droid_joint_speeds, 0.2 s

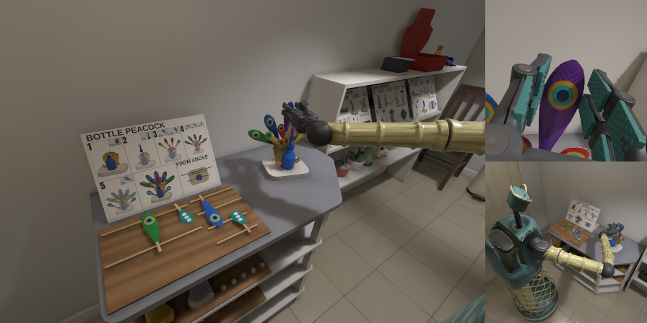R joints 75 66 90 107 -18 56 104, 907 -444 1065, 98 -22 1, -22 -98 0, 43. Torso joints 676. Base. Camera 204 158 1376, 74 -40 -54, -45 -89 4

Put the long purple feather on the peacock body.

[-0.03, 0.00, -0.01, -0.01, -0.05, 0.00, 0.04, 0.70, 0.000, 0.000, 0.000, 0.00]
